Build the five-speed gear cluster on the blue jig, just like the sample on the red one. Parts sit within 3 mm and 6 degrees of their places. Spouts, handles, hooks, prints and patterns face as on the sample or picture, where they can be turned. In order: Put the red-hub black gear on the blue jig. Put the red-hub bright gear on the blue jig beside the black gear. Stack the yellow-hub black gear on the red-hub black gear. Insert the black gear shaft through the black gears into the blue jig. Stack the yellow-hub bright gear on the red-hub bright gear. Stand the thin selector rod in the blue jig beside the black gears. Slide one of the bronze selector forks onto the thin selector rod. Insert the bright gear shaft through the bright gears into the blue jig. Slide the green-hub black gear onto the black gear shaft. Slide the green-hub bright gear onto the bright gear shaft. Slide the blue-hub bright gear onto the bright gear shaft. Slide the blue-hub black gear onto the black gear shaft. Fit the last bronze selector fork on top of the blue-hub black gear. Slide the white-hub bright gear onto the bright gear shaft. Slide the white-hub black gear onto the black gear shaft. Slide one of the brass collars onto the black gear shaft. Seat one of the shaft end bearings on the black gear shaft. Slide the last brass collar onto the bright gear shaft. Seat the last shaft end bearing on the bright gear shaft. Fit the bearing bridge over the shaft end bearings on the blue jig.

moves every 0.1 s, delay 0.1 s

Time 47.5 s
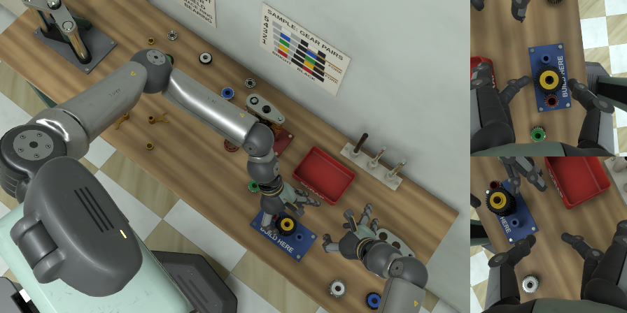C570 R566837321476585547589500545042t500469645i523602629m500529647r477602630e557763220 L533838328531588465424501435063t500542645i523406636m500461647r477406636e451755392

R501492539508527502500 L466484533499497500500i500494495r500494495e463487525
R501492543508528501500 L461485535499497500500
R502492544508528500500 L458487533500497500500
R503492544508528500500 L456488532500496500500i500498498r500498498
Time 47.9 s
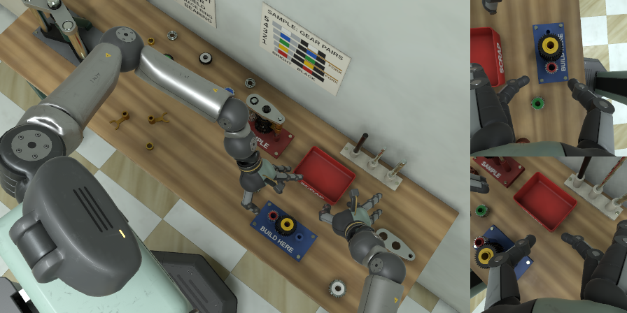C570 R568834338496579562600501506042t500469645i523602629m500529647r477602629e552770221 L519831343533588466427501431064t500542645i523399631m500460647r477399631e436749403

R503492543508527499500 L457488531500496500500e450485515
R504493545509528497500 L459488534500496500500i500499499r500499499e450482512
R505494545508528496500 L463488538500497500500i500497497r500497497e453482508
R506498544507528496500e482517541 L467488542500496501500
